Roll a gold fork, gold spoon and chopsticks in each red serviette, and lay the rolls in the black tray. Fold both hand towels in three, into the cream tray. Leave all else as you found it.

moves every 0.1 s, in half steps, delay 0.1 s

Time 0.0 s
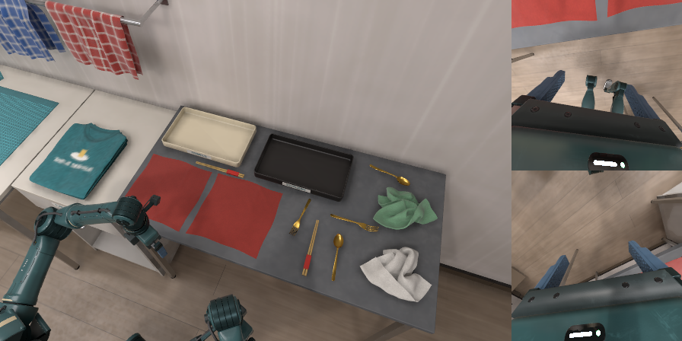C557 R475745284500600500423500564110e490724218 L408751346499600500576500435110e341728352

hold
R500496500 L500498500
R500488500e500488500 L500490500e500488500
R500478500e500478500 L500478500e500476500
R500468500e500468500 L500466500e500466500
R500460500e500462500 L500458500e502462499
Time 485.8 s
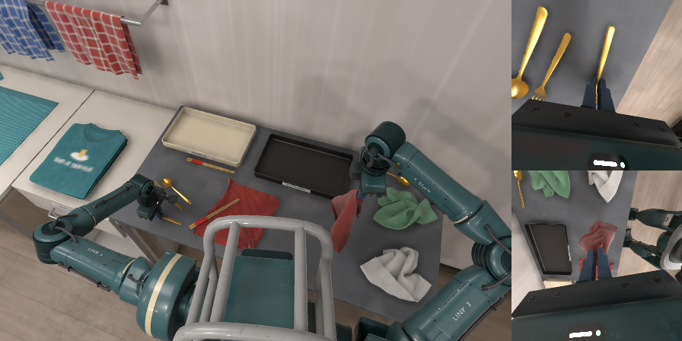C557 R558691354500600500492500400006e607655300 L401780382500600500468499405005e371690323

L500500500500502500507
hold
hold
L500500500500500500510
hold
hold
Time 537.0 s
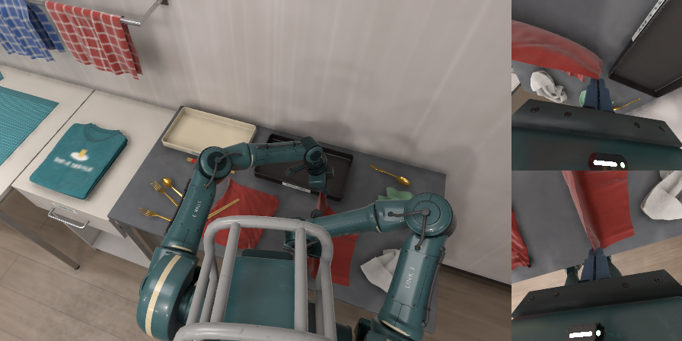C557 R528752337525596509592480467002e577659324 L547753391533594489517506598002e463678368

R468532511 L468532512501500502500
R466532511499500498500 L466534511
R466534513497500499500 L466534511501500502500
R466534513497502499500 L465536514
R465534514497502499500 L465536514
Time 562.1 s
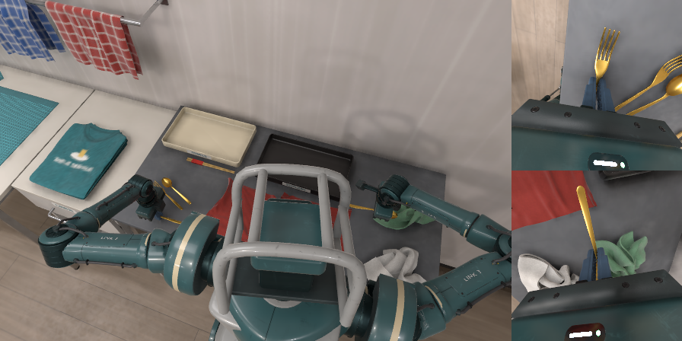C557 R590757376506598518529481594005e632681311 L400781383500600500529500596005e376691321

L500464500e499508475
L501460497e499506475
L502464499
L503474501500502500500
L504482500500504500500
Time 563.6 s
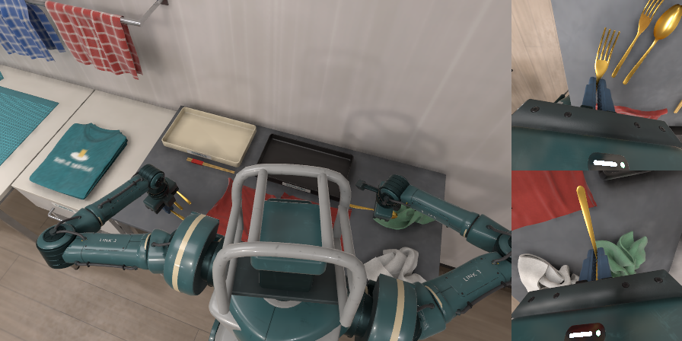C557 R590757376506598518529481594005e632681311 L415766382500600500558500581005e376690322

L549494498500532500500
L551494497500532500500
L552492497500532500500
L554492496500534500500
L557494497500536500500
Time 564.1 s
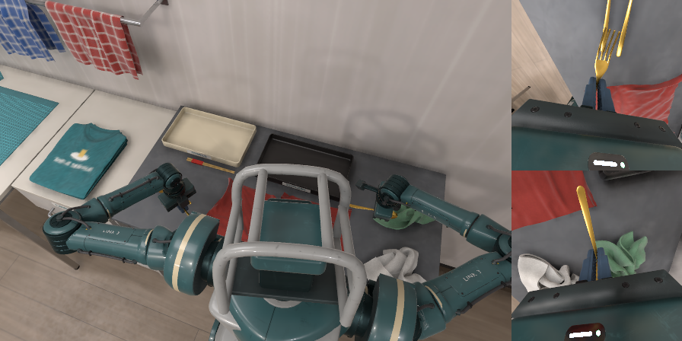C557 R590757376506598518529481594005e632681311 L428764382500600500578500562005e377689329

L559496496499536498500
L559496496499536498500
L559494496500536500500
L558494494500536500500
L558496494500538500500
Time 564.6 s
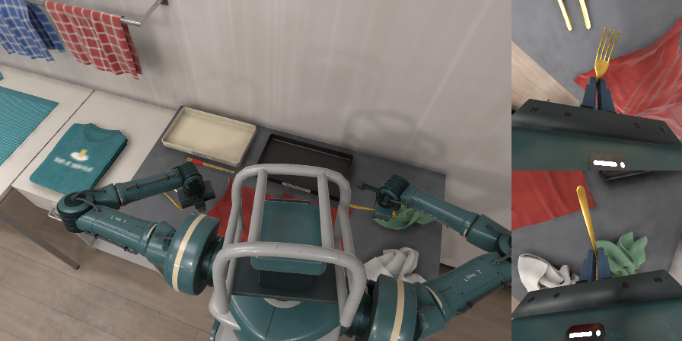C557 R590757376506598518529481594005e632681311 L444763381500600500595500532005e380689343

L558498494502538499500
L558498494502536499500
L557496493500536500500e535494561
L555496493500534500500e539490560
L554498494500534500500
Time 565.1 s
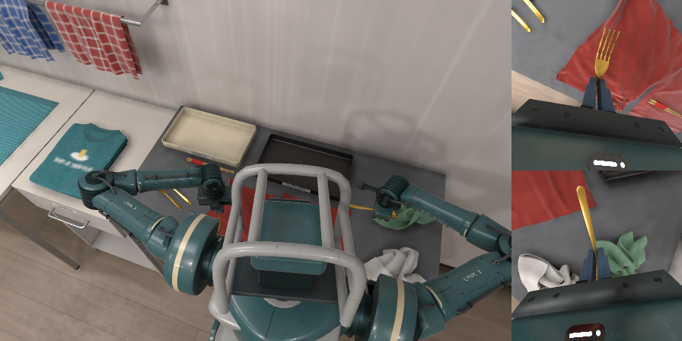C557 R589757376506598518529481594005e632681311 L460762379500600500600500497005e388689359

L550500491500534500500
L548498492500532500500
L548498492500532500500
L546500491500530500500
L546502491499530498500
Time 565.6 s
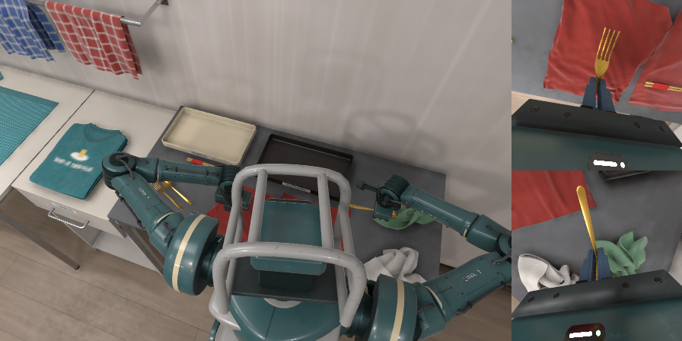C557 R590757376506598518529481594005e632681311 L475762377500600500593500464005e402689375

L549502489499532498500
L551502488500534500500
L553502488500534500500e563494540
L552504486500536500500
L552504486502536499500
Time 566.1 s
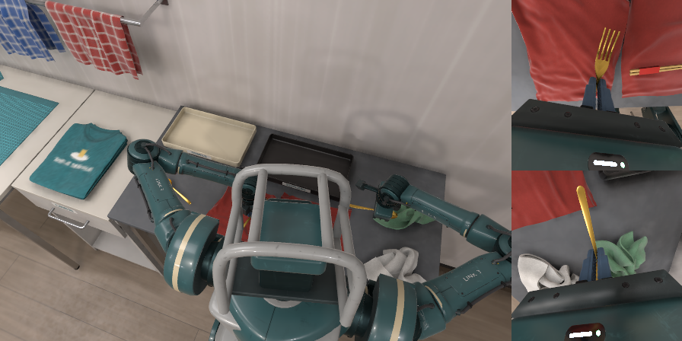C557 R590757376506598518529481594005e632681311 L487763374500600500579500439005e414689383

L553506488502536499500
L555506487500536500500
L555506487500538500500
L554508485499538498500
L554508485499536498500
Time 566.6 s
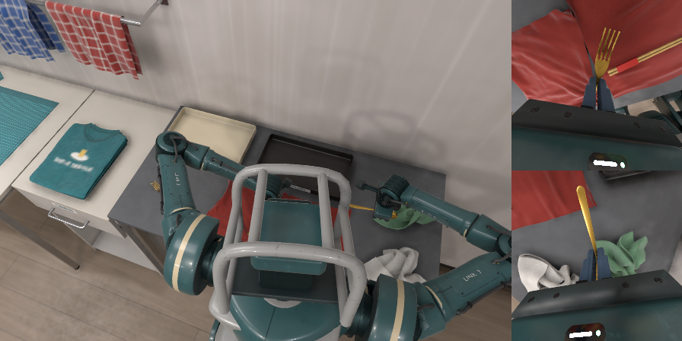C557 R590757376506598518529481594005e632681311 L504765370500600500550500413005e434690392

L554508485500536500500
L552510486500534500500e566500509
L549510487500532500500
L547510488500532500500
L545510489500532500500
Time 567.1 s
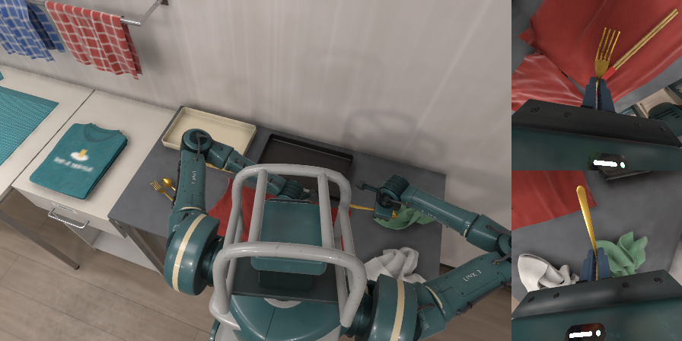C557 R590757376506598518529481594005e632681311 L517767367500600500523500403005e448691394

L543510489501530497500
L541512488501526497500
L537512490500524500500
L533512491500522500500
L529512493500520500500
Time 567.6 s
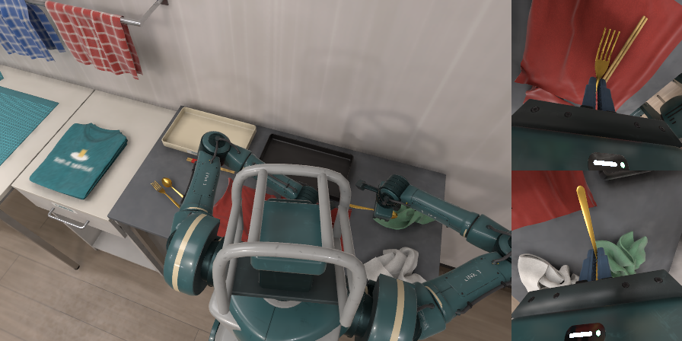C557 R590757376506598518529481594005e632681311 L528770364500600500497500400005e461693394

L524512495500518500500
L519512495500514500500
L516516496500510500500
L514520497500508500500
L510520498499508498500
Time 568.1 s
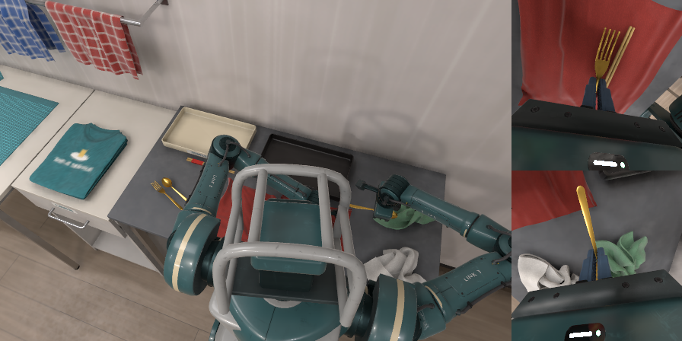C557 R590757376506598518529481594005e632681311 L534774362500600500483500401005e468696392

L508516499501506497500
L504508500
hold
L500500500
hold
L499502498
L499506498
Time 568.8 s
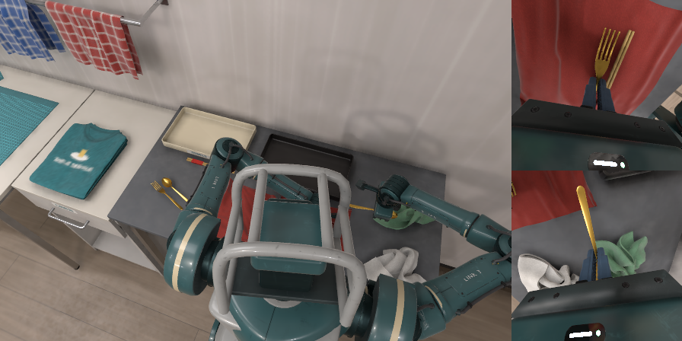C557 R590757376506598518529481594005e632681311 L535777362501600500480500402005e470698392

L499512498
L499514498e506504498
L499514498e506502498
L499508498501500502500
hold
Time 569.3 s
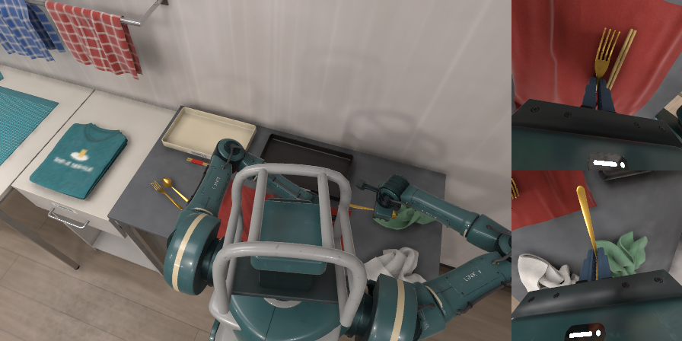C557 R590757376506598518529481594005e632681311 L535781361501600500480500402005e470699392

L500500500
hold
L500500500500500500515
L500500500500500500504
L500500500500500500506
hold
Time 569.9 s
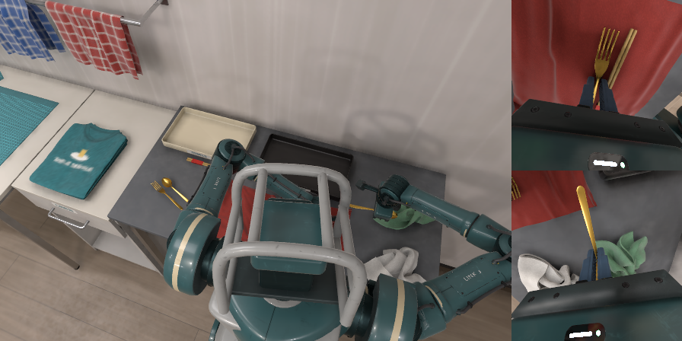C557 R590757376506598518529481594005e632681311 L535781361500600500480500402016e471699391

hold
hold
hold
hold
L500498500
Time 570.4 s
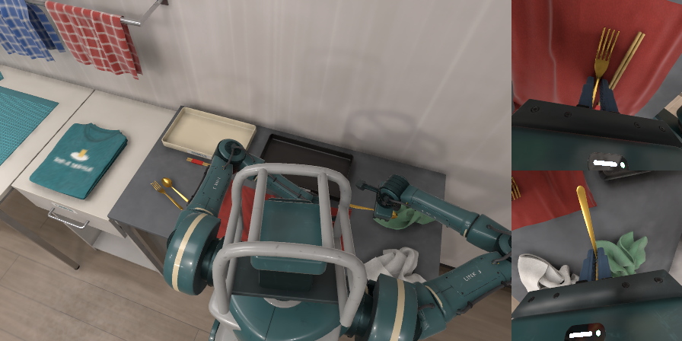C557 R590757376506598518529481594005e632681311 L535781361500600500480500402013e471699391

L500486500
L500474500
L500466500
L498466501
L485472506500502500500
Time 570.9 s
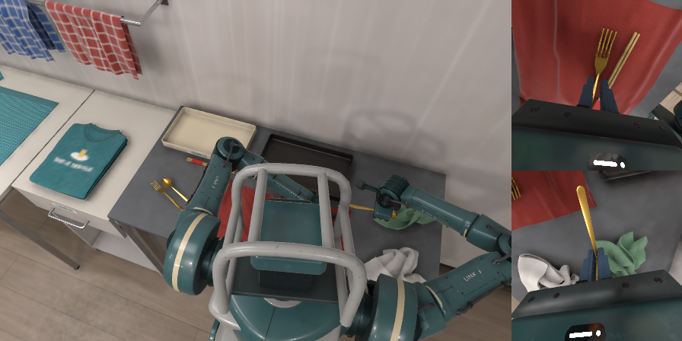C557 R590757376506598518529481594005e632681311 L535775361500600500479500402013e470696392

L469482510500502500506
L448488516498504501500
L430492523498506501506
L420492527500506500500e415476508
L421492529500506500505
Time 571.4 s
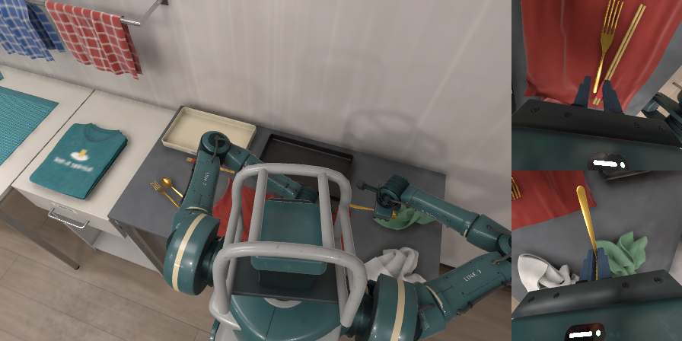C557 R590757376506598518529481594005e632681311 L522771366500600500476500403023e453691394

L432494524500504500500
L447496519500504500500
L469498510
hold
R500500500
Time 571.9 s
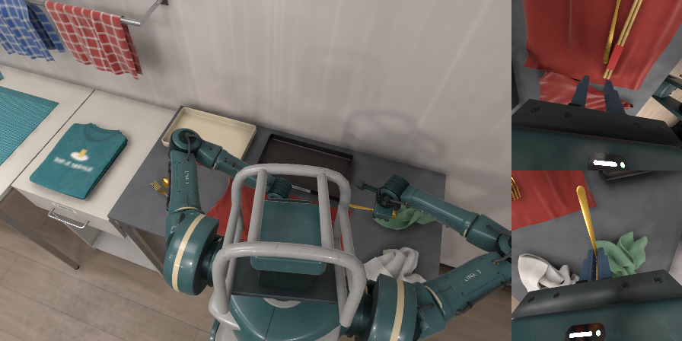C557 R589757376506598518529481594005e632681311 L508769370501600500473500404028e440689393

hold
B498500500
B490499500
B476497500
B462495500
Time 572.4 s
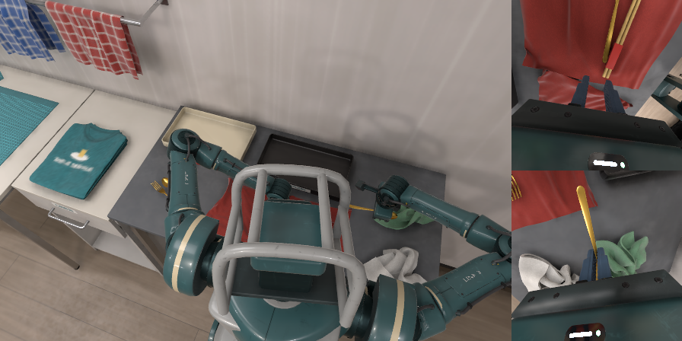C557 R589757375506598518529481594005e632681309 L507770369500600500473500404028e440689392

B455493500
B456494500
B467495500
B483498500
hold
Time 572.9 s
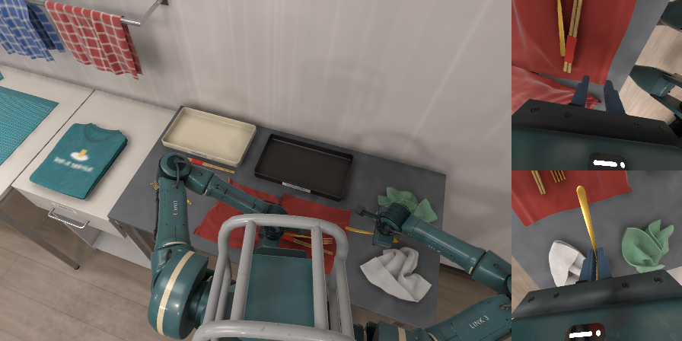C557 R585757353506598519529480594005e628681288 L503769347500600500473500404028e436689371

hold
hold
hold
hold
hold
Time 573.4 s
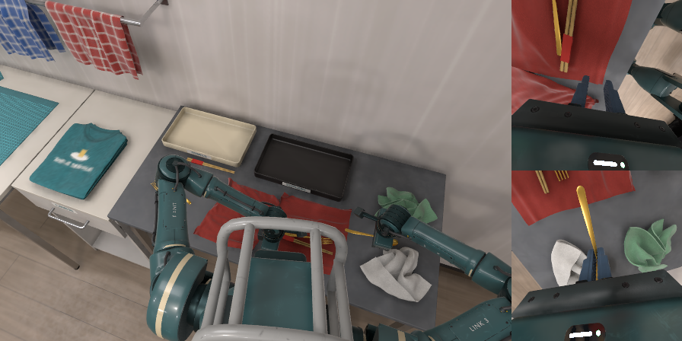C557 R585757353506598518529481594005e627681288 L503769347500600500473500404028e436689370

R472506505498498501500 L489500504
R443514509496494500500 L475500508
R423518513494492500500 L468502511
R415518514494492500500 L466502511
R415520514496494501500 L468500511
